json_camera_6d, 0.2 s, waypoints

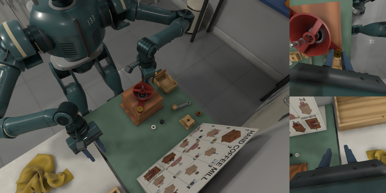R -178 216 679, 33 77 54, -75 57 -35, 40. L 0 -84 859, -4 48 88, -35 -83 44, 24. Base. Camera 849, 4 -48 -87
{"right": {"position": [-0.178, 0.216, 0.679], "rotation": [0.575, 0.284, -0.767, -0.747, 0.565, -0.351], "gripper": 0.040}, "left": {"position": [0.000, -0.084, 0.859], "rotation": [-0.935, 0.293, -0.199, -0.353, -0.827, 0.438], "gripper": 0.024}, "base": [0.000, 0.000, 0.000]}

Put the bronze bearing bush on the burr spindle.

{"right": {"position": [-0.179, 0.216, 0.678], "rotation": [0.575, 0.284, -0.768, -0.747, 0.565, -0.350], "gripper": 0.040}, "left": {"position": [-0.002, -0.083, 0.858], "rotation": [-0.993, -0.118, 0.015, 0.110, -0.868, 0.484], "gripper": 0.018}, "base": [0.000, 0.000, 0.000]}
